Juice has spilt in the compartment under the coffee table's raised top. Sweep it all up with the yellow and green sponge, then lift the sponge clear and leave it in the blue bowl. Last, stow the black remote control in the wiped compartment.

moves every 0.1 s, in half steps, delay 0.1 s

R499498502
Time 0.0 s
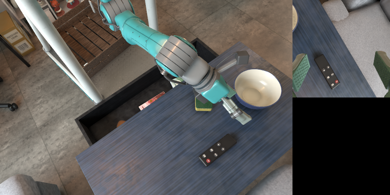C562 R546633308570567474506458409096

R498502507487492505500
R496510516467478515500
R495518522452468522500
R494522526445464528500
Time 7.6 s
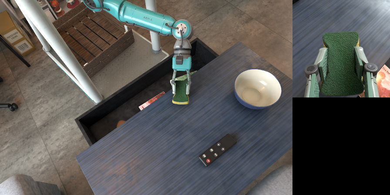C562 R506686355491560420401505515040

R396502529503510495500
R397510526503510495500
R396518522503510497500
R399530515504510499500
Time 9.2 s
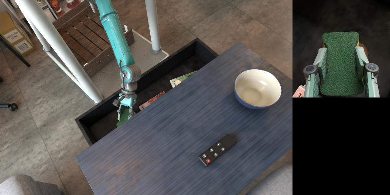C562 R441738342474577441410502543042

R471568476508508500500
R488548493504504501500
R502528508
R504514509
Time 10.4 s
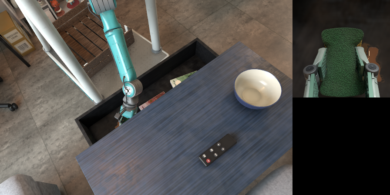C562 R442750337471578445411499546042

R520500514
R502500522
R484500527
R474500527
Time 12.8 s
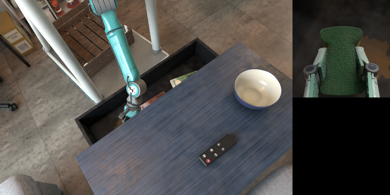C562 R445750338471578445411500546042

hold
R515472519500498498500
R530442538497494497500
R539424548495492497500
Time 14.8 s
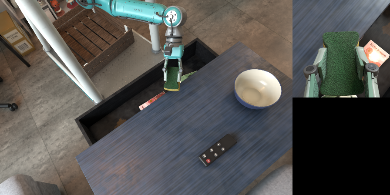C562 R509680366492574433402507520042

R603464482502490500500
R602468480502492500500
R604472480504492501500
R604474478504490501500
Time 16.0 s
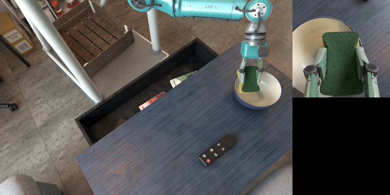C562 R576672350499580441400500502042

R512504499
hold
hold
hold
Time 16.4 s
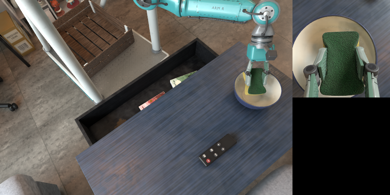C562 R578672350499581441400500501042

hold
R512520491498500499500
R525544483496500499500
R518558489496500501500
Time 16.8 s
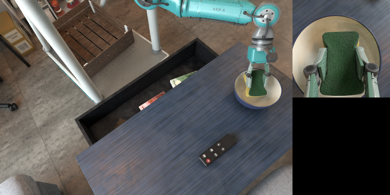C562 R581678348500580440400500501042

R506564499496498501500
R499556502502498500500
R499536502506500499535
R498516500506500499500
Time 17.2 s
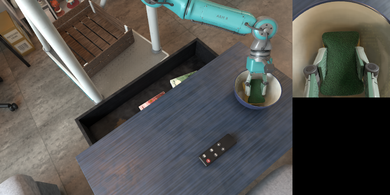C562 R582689348499580440400500501042

hold
R498500500
hold
hold
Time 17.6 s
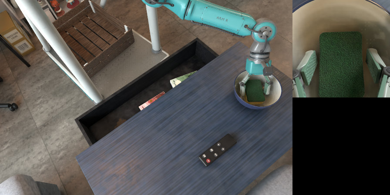C562 R582690348500581441400500501077

hold
hold
R498464509
R498428517500500500460
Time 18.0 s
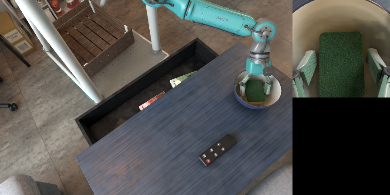C562 R581687349500581441400500501077

R497406519498500500460
R490404511496500499460
R473426484491502498500
R455454454485502498500
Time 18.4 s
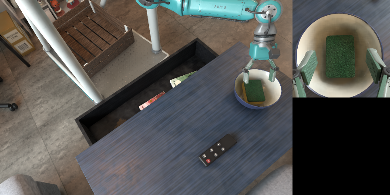C562 R579669350500579439400501501065

R443486430481502499460
R439510421479502499460
R440522416479502499463
R440528418482502501500
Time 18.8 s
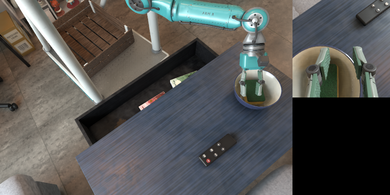C562 R567670333500570428400502502036

R440530418482502502500
R441530422482502502500
R447526429484502502500
R454522441486504502500
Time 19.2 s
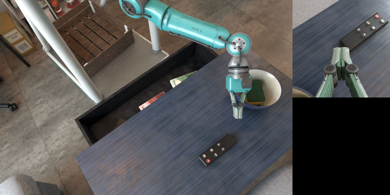C562 R554677316498561420400501503000

R473512466
R491502490496500501500
hold
hold
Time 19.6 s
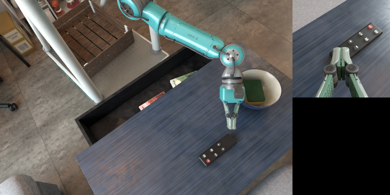C562 R551679312497557418400500504000

R498522486
R497548474
R498556469
R499550471
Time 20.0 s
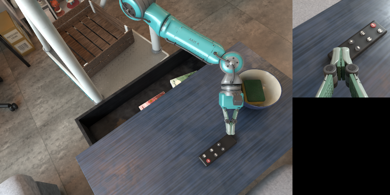C562 R551687307496557418400500504000

R499536480
R495520489
R489508499502492500500
R479506507504484501500
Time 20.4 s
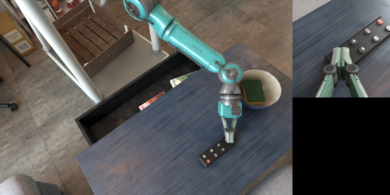C562 R550693304498557418400500502000

R468506512506476500500
R463506516506470500500
R459506519504468499500
R459506519502466500500
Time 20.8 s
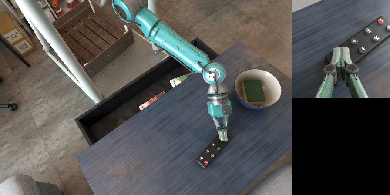C562 R544692307515560421402500481000

R459506517500466500500
R461506516498468500500
R465506515498472499500
R472506513498478499500
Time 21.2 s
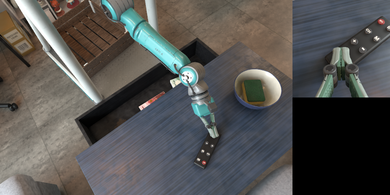C562 R536692310534558426409500458000

R484504508498488500500
hold
R497504503
hold
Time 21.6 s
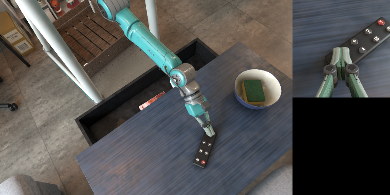C562 R535693311538557427411500454000

R497504503502502501500
R497496505506510500500
R499488504509520502540
R500478502511536501540
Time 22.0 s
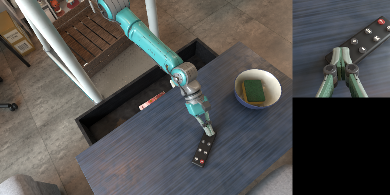C562 R534692311532560426408501460000

R501470498513550503540
R498470492511556503540
R497470486505560503540
R495472487497562505540
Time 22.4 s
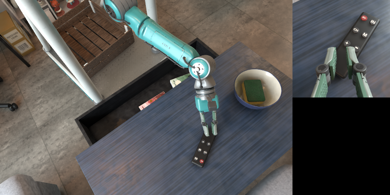C562 R534687309501565424400501500035

R495474487491560506538
R495476489489554505500
R498478490486544503500
R499484496490526502500
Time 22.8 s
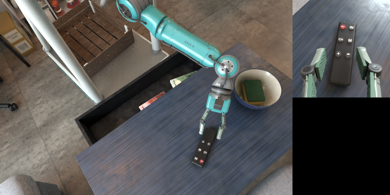C562 R533682306468558425408500539065

hold
hold
hold
hold
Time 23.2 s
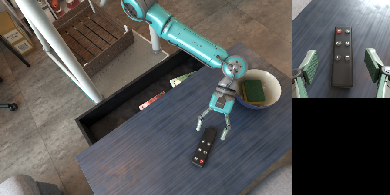C562 R533681307465557426409500542073

hold
R490524484500502500500
R482550470502506500500
R480556468502506500500
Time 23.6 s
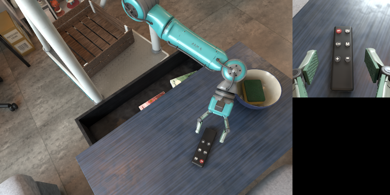C562 R531687303464557427410500544073

R482550471500506500500
R486536479
R493520487500502498500
hold
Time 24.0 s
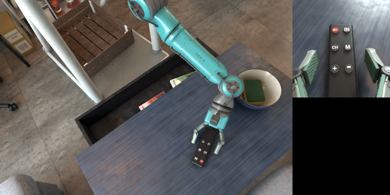C562 R529696298461557427412500547073

hold
R499498502502500500500
R498498500502500500468
R498496500500500500500
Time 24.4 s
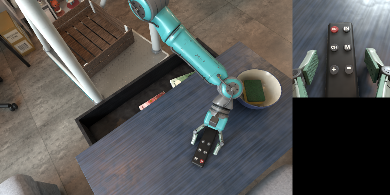C562 R529696298461558428412500547073

hold
hold
hold
hold
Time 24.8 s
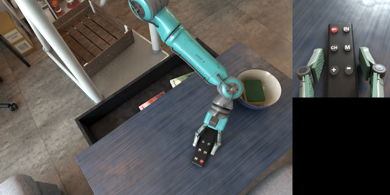C562 R529696298461557428412500547045

hold
hold
R500498500500500500493
hold
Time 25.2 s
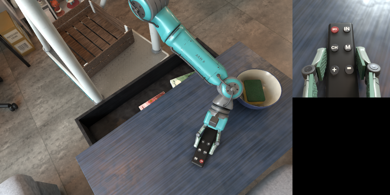C562 R529696298461557428412500547045

hold
hold
hold
hold
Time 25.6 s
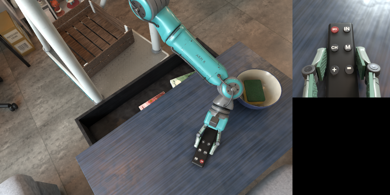C562 R529696298461557428412500547045

R499498502500500500504
hold
hold
hold
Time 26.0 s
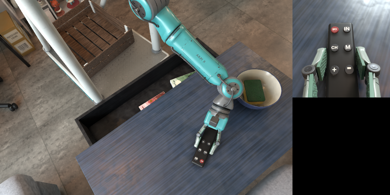C562 R529696298461557428412500547045

R485490508500502500500
R471480518500502498500
R456472530497504497500
R444468539495506497500
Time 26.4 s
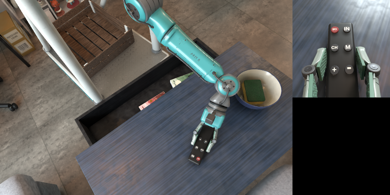C562 R523693302461558429413502549045

R430470549495506497500
R419472556495508497500
R412478559493508498500
R410484560493508498500
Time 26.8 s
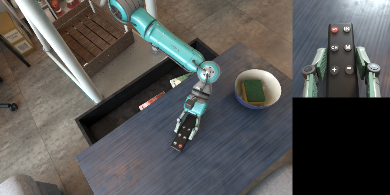C562 R507687313459557429415506553045

R410490560495510497500
R410494560495510497500
R408498560495510497500
R410502560494510500500
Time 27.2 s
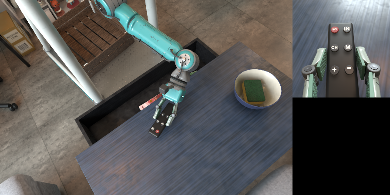C562 R487686327456556430419510558045

R410506560494512501500
R409510558496512501500
R410520554498510500500
R412532551498510500500
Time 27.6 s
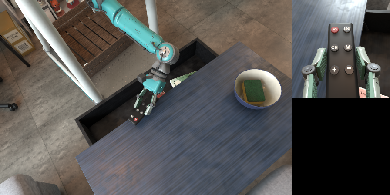C562 R467690339451554432424512564045

R418548543498512500500
R422564534500512502500
R431576522502510501500
R441584513504508501500
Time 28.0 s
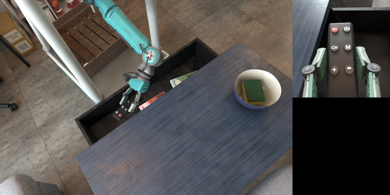C562 R450704346445554436430511570045

R452590504507508502500
R458594496506508500500
R461596493506508500500
R463596493507506502500
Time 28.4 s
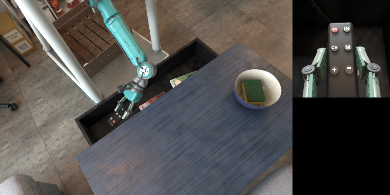C562 R440725346440555442434507575045

R465592492507506502500
R467586494506506500500
R474574494506506500500
R480560495506506500500
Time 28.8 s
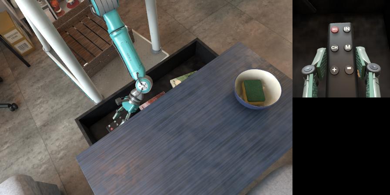C562 R433744344437556447437502578045

R486540495
R491522498502502500500
R494510501
R498504500
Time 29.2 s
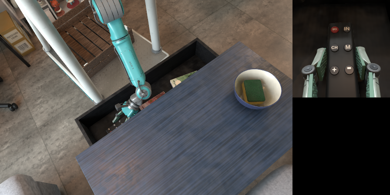C562 R430751344436557449439501579045

R498502500
R498502500502502500500
hold
hold
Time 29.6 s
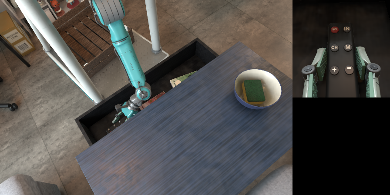C562 R430752344435558450439500579045

hold
hold
hold
hold
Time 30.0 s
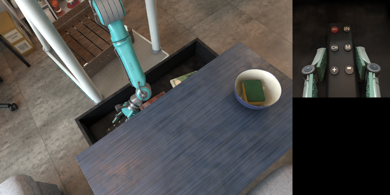C562 R430752344435558450439500579045

hold
R500500500500500500521
hold
hold
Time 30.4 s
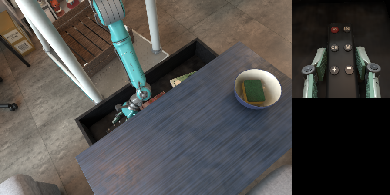C562 R430752343435557450439500579045

R499500502
hold
hold
R500494500
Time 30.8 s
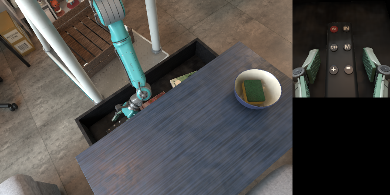C562 R430752344435558450439500579066

R503484503
R506468507
R509450510
R512432514
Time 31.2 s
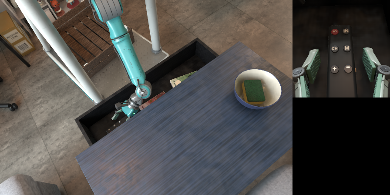C562 R432745345435558450439500579066

R515418517
R516408521
R516400523
R518394522
